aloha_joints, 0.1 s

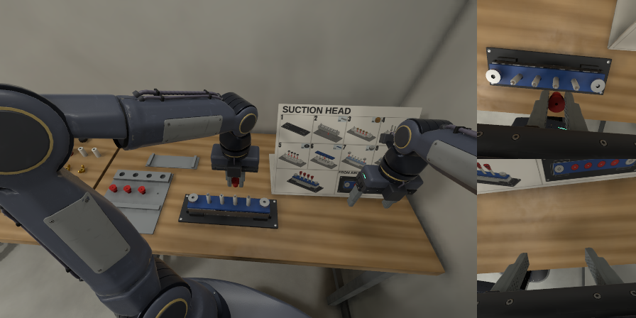R joints -24 20 -15 98 -16 67 0, 441 -183 141, 0 0 -100, 30 -95 0, 79. L joints -15 10 5 110 -22 69 46, 371 160 151, 0 1 -100, 29 -96 -1, 21. Torso joints 446. Base. Camera 46 28 632, 63 24 -74, 36 -93 0
[-0.268, 0.175, 0.083, 1.919, -0.376, 1.203, 0.809, 0.19, -0.424, 0.344, -0.259, 1.714, -0.281, 1.170, -0.008, 0.72, 0.446, 0.000, 0.000, 0.000]

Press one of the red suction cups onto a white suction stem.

[-0.320, 0.248, 0.110, 1.905, -0.377, 1.171, 0.902, 0.00, -0.424, 0.343, -0.259, 1.713, -0.281, 1.172, -0.009, 0.72, 0.446, 0.000, 0.000, 0.000]
